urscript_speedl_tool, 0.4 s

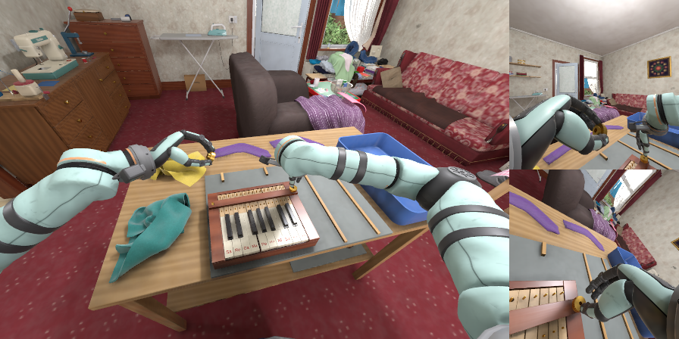R 144 427 399, 0 100 0, 57 0 82, 15, tips 13 25 105, 20 54 106, 5 53 105. L -93 261 316, 82 54 18, -7 42 -91, 17, tips 13 -24 104, 17 -54 104, 2 -54 105. Base. Head -12 33. Camera 547, 3 69 73, 100 -4 0

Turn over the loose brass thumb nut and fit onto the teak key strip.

speedl(in_tool([0.000, 0.000, 0.000, 0.00, 0.00, 0.00]), a=5) # right
rq_move(207) # right
set_thumb([0.000, 0.000, 0.000]) # right
set_index([0.000, 0.000, 0.000]) # right
set_middle([0.000, 0.000, 0.000]) # right
speedl(in_tool([0.058, -0.042, -0.029, 0.56, 0.23, -0.69]), a=5) # left
rq_move(245) # left
set_thumb([0.000, 0.000, 0.000]) # left
set_index([0.000, 0.000, 0.000]) # left
set_middle([0.000, 0.000, 0.000]) # left
set_base([0.000, 0.000, 0.000])
set_head([0.00, 0.00])
